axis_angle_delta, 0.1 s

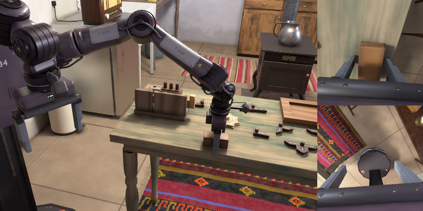R 443 28 284, 0 0 -100, 0 -100 0, 110. L 502 596 18, 0 0 -100, 58 -82 0, 68. Base. Camera 989 -182 660, -62 61 -49, 69 72 1

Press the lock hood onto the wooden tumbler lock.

right position: 0.0 0.0 0.0; rotation: -0.63 -0.77 0.00 0.1
left position: 0.0 0.0 0.0; gripper: 2.8
base: 0.0 0.0 0.0
